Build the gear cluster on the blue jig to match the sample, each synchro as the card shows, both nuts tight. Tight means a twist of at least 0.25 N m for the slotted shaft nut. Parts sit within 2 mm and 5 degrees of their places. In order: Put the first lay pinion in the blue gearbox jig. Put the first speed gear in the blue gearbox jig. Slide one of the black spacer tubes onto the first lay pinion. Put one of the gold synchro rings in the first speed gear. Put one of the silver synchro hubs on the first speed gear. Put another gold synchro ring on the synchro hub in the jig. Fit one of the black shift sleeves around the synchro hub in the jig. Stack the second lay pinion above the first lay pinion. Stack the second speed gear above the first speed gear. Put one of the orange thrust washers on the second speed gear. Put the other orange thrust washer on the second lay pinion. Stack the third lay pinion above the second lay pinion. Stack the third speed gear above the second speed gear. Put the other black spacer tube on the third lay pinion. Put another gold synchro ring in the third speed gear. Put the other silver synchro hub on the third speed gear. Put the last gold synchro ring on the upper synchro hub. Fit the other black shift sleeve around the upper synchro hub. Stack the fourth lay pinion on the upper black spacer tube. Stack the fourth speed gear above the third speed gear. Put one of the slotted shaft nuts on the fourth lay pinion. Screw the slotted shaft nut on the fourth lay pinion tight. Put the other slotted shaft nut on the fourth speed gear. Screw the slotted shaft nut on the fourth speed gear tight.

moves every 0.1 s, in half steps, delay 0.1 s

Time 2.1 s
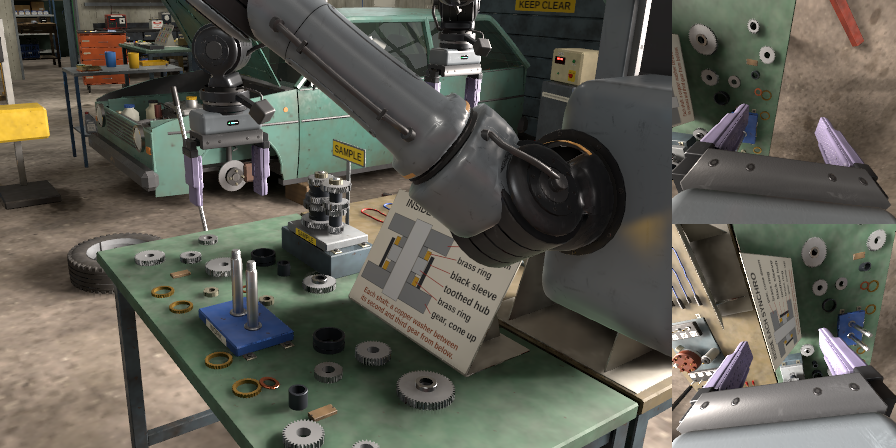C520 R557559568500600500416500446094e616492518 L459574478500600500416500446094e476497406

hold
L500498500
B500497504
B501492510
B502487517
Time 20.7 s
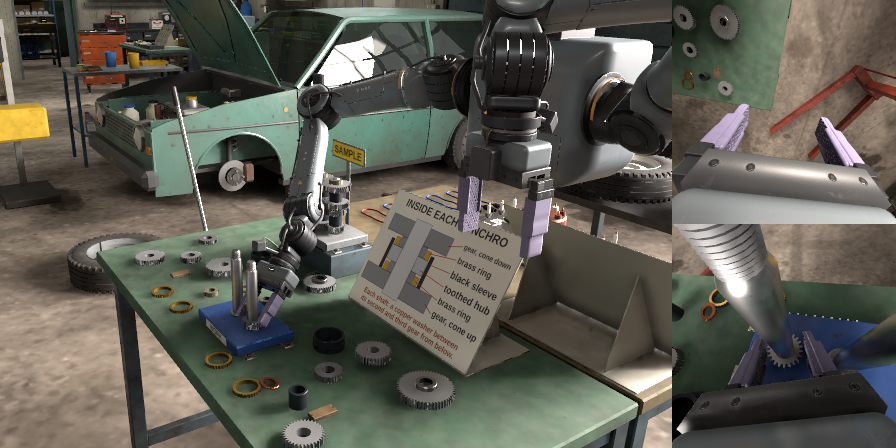C520 R454671562455566440420500560052e490571657 L550574435500600500555500417094e623497452

R523470528500500500506
R533468531
R544468516e513480529
R559470491
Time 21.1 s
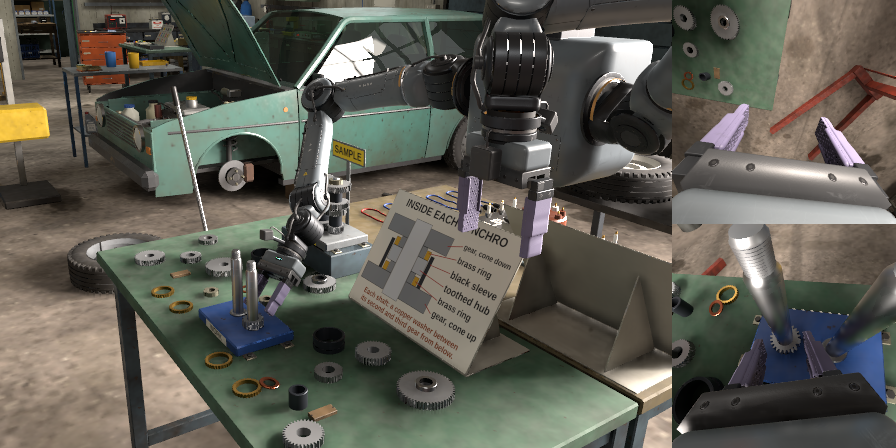C520 R459666567455566441420500560052e494567665 L550574435500600500555500417094e623497452

R573470467500496500500
R582472451501488497500
R585472441503478497500
R585474435504470499500e480496469
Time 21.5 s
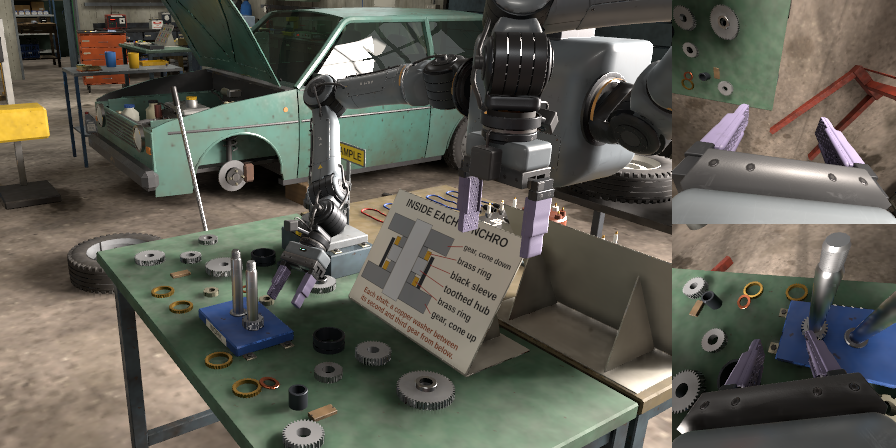C520 R475659562458567439418500557058e494566666 L550574435500600500555500417094e623497452

R586478432504468499500
R586484432503466497500
R588490431503466497500
R588494431504466499500
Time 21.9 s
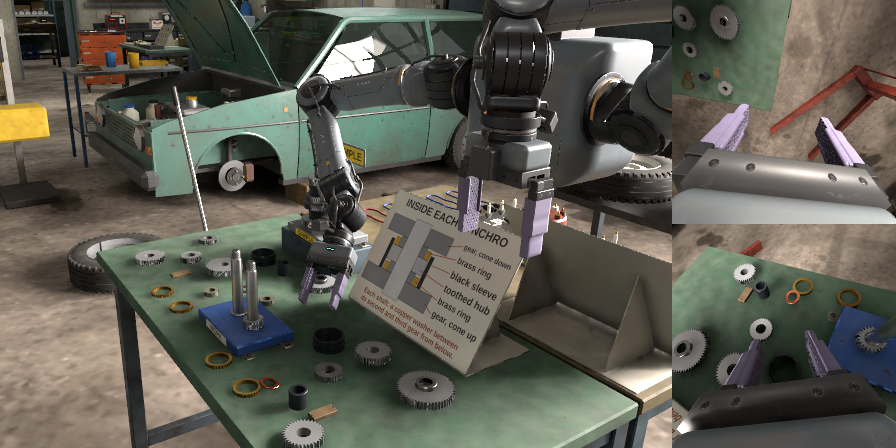C520 R493655547474569433407500536058e489566657 L550574435500600500555500417094e623497452

R588502431504466499500e473508420
R587508434506466498500
R585514437506468500500
R585518437504468500500
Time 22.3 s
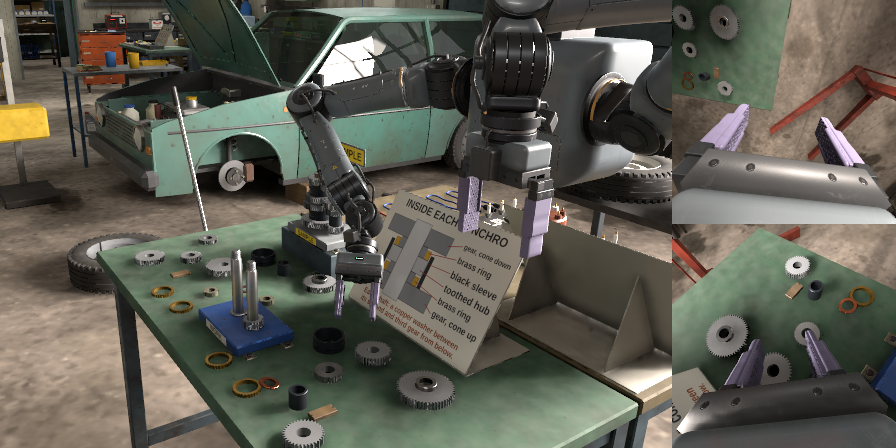C520 R513655532492572431401500511058e484568640 L550574435500600500555500417094e623497452

R585524437504466499500
R585526437504466499500e501518399
R581530442504466500500
R572534448504466500500
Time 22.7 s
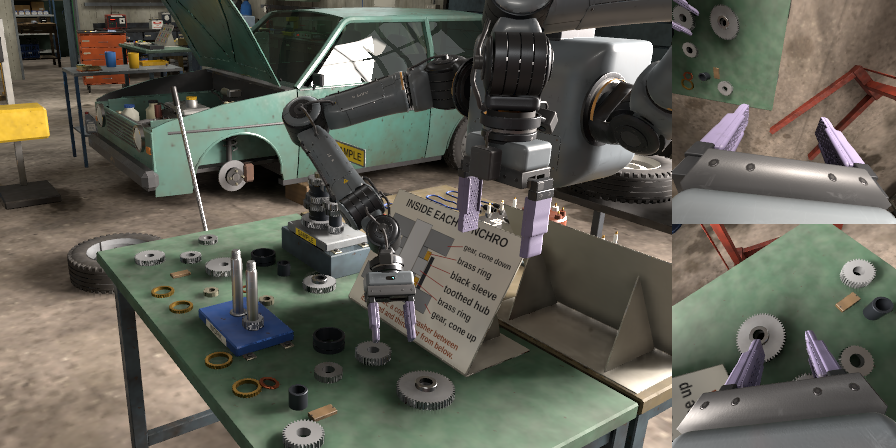C520 R532660518510574433401500486058e483573620 L550574435500600500555500417094e623497452

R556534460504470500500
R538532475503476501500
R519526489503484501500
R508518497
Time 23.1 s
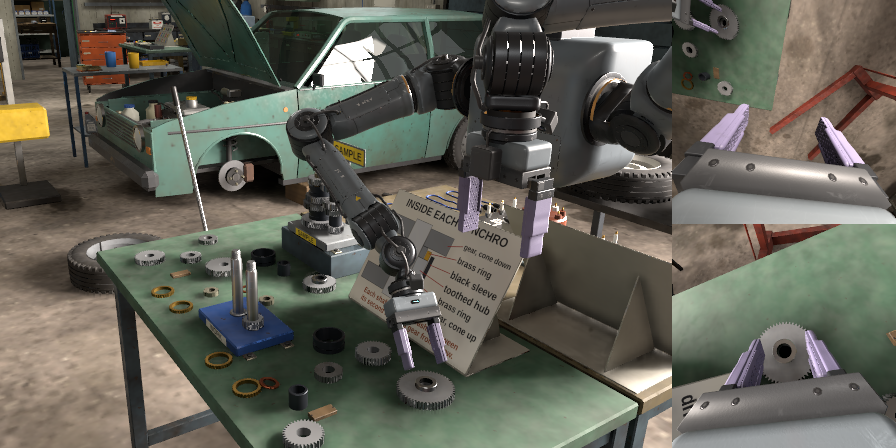C520 R544667509523576439407500464058e486577604 L550574435500600500555500417094e623497452

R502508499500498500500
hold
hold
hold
